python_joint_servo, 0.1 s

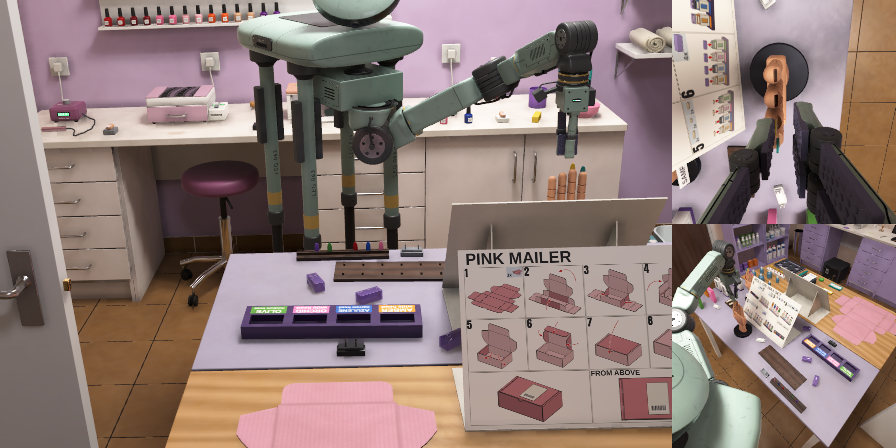R joints -52 117 77 63 70 112 105, 771 160 294, 1 1 -100, -84 54 0, 14. Torso joints 599. Base. Camera 1973 -1147 830, -80 47 -38, 52 86 -4
arm.servo_j([-0.907, 2.050, 1.352, 1.092, 1.223, 1.961, 1.834])
arm.gripper.move(0.014)
torso.move(0.599)
base.move(0.000, 0.000, 0.000)

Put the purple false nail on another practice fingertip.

arm.servo_j([-0.985, 2.050, 1.291, 1.309, 1.152, 1.935, 1.671])
